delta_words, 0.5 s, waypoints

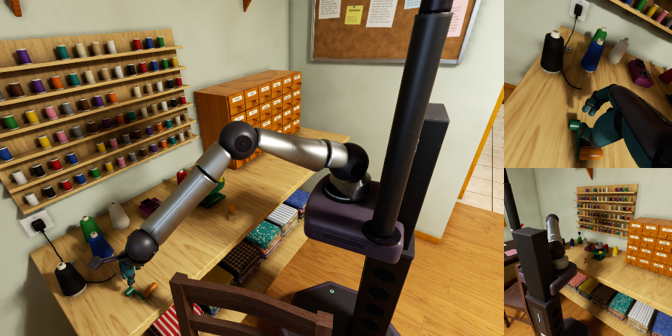R -422 651 508, -19 97 -14, -60 0 80, 20, tips 16 34 122, 23 68 124, 6 69 123, -10 40 65, -21 39 59. Base. Camera 708, -3 49 87, 100 7 0

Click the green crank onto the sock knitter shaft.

R left 4 down 43 near 5 tipaway 0 open 15t499488502i501503501m500503502r500500501l500500501 B500500500
